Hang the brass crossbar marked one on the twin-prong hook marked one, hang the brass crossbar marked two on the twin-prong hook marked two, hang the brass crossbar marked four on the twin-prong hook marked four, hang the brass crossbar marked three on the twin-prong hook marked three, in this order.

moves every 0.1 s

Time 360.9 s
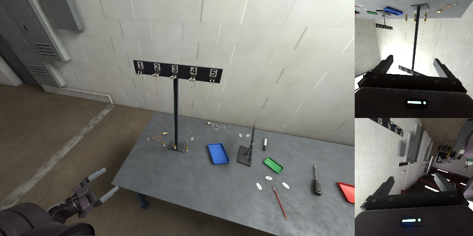C542 R544504271426507567438530428110e625568232 L423650319569507572428500569110e372571256 E515542

R500500498 L500499499
L502499501499501499500
L505498504498502498500
L510497510495504495500
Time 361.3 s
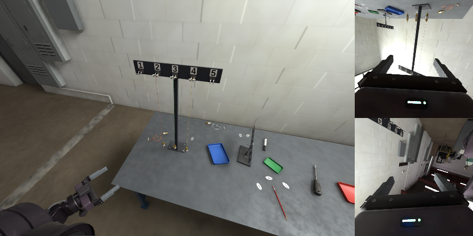C542 R544504271426507567438530428110e625568232 L424650321571507570430504571110e372571257 E515542

L515496517492507492496
R501499499 L519494524488510490500
L523492530484513488493
L525489533481514487500
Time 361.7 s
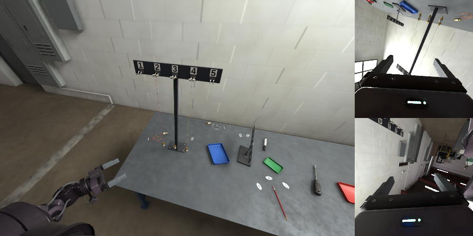C542 R544504271426507567438530428110e625567232 L433647333583507556445530578110e373570262 E515542

L523485534478514488491
L518482533475513490500
L513480532472512492500
L508480529470510493500
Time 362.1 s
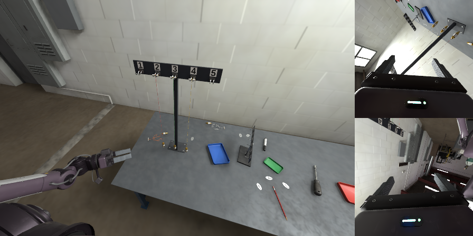C542 R544504271426507567438530428110e625567231 L441639348593511535467567567101e374569268 E515542

L505479526469508494495
L503478523467506496500
L501477521466505497497
L501478518466504497500
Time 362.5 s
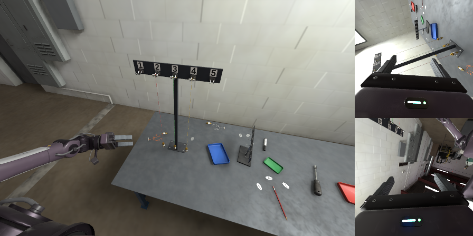C542 R544504271426507567438530428110e625567231 L442630358597518518477593527093e375568274 E515542

L502478515467503497500
L503478513469502498500
L504477511471501499500e511503524
L505476509472501499495
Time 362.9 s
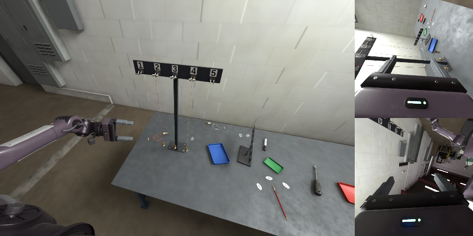C542 R544504271426507567438530428110e625567231 L443620365598521507480596482088e379569283 E515542

L506473508471501500500
L507468508469501500500
L509463508468500501500
L510459509468499503495
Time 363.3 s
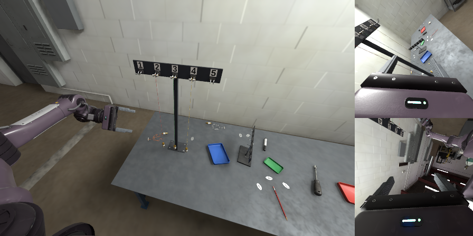C542 R544504271426507567438530428110e625567231 L446606369597523496480577439083e385565294 E515542

L510455508469498505500e514472523
L511453507471497506500e510469517
L511451506472496508500e509467513
L511450505473494510496e508467509
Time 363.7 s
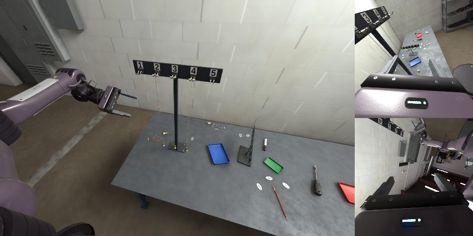C542 R544504271426507567438530428110e625567231 L450586373595530490478540411079e390551301 E515542

L510450504476492511500e506469506
L510452503478489513497e506472502
L510456502479487515500e505473501
L511459503480484517500e507470500
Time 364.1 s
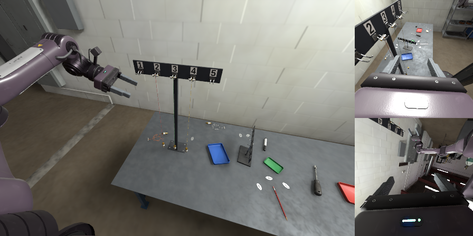C542 R544504271426507567438530428110e625567231 L454566375588547494491504401076e391539302 E515542

L512466505483481518500e506472498
L513474505486479518495e506475497
L513481507488477517500e506476496
L514486509490474516500e508476497
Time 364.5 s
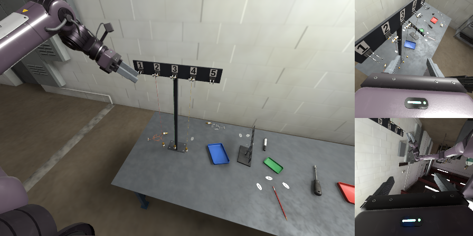C542 R544504271426507567438530428110e625567231 L459556379572569509526485405071e393528300 E515542

L514490510492472515500e509479498
L514494510494472513495e512482502
L515498511496471512500e515484505
L515500512497470511500e519485508
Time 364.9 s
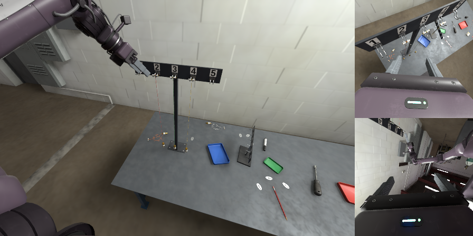C542 R544504271426507567438530428110e625567231 L466555384548583529566487426066e398520300 E515542

L514500512499470509500e521486509
L513500512502470507496e522483506
L511500510504473506500e522482504
L509499508505478504500e520487505
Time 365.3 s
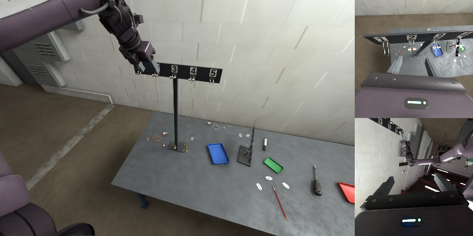C542 R544504271426507567438530428110e624567231 L471555389523586547592497460062e406512302 E515542

L506498506505484502500
L503499504503490501500
L501500503
L499500501500499500500
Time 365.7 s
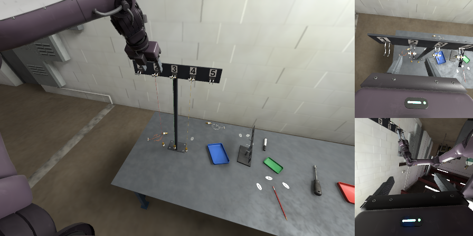C542 R544504271426507567438530428110e624567231 L473555391515584552596500473062e411510304 E515542

hold
L499499498
hold
hold
L499499498
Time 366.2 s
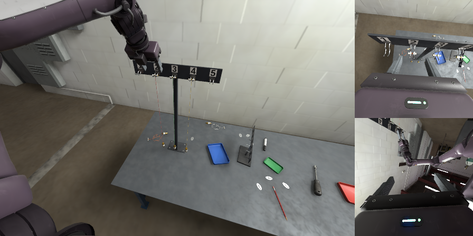C542 R544504271426507567438530428110e624567231 L473555391515584552596500473062e411510304 E515542

L499499497
hold
hold
L499500499500500500495
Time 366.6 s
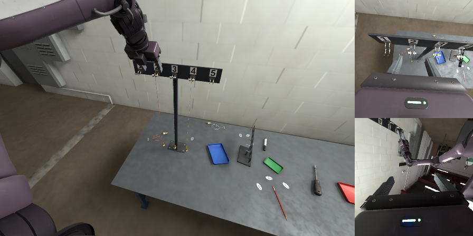C542 R544504271426507567438530428110e625567231 L473554391515584552596500473062e411510304 E515542

L499502501
L499505503500500500490
L499511507
L500516511500500500485
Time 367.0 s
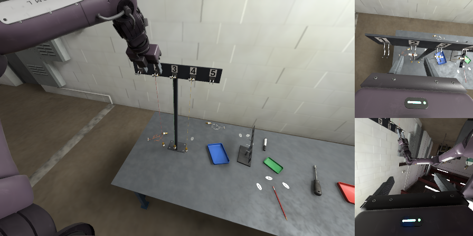C542 R544504271426507567438530428110e624567231 L473558394515584552596500473048e411511305 E515542

L500518512
L501517510500500500495
L500512507
L500507503
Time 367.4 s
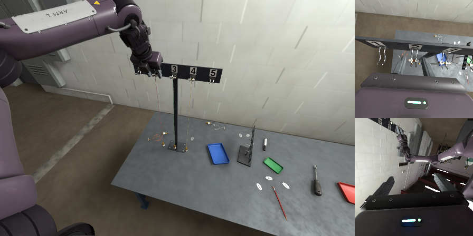C542 R544504271426507567438530428110e624567231 L474565398515584552596500473042e413514307 E515542

L500502500
hold
L499500499500500500478
L499500499
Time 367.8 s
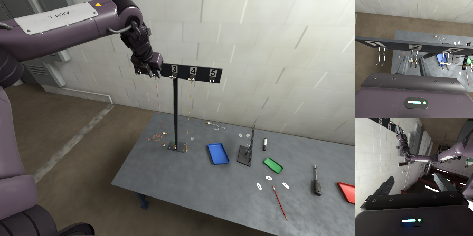C542 R544504271426507567438530428110e624567231 L474565399515584552596500473029e413515308 E515542

hold
hold
L499499499
L499495499
L499491499
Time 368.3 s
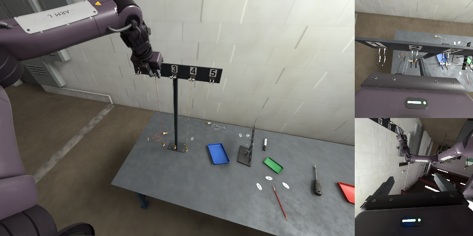C542 R544504271426507567438530428110e624567231 L474564399515584552596500473029e414514308 E515542

L499489498
L500489498e505494498
L500492498
hold
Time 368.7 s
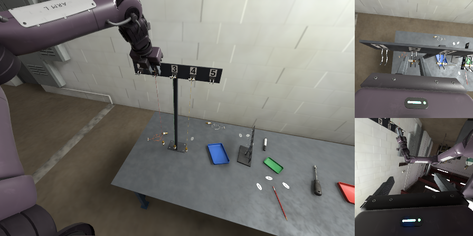C542 R544504271426507567438530428110e624567231 L474561398515584552596500473029e415512307 E515542

hold
hold
hold
hold
L498499494
